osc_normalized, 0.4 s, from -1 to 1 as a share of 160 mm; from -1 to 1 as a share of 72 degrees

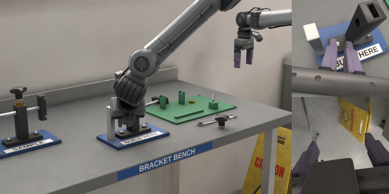R 553 -334 57, 0 0 -100, 0 -100 0, 94. L 360 650 72, 58 -45 -68, -61 -79 0, 17. Base. Camera -630 1628 557, 65 -71 -28, -74 -68 -1

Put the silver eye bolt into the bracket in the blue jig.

[0.000, 0.000, 0.000, 0.000, 0.000, 0.000, -1.00, -0.186, -0.218, 0.128, 0.030, 0.034, 0.041, 0.56, 0.000, 0.000, 0.000]
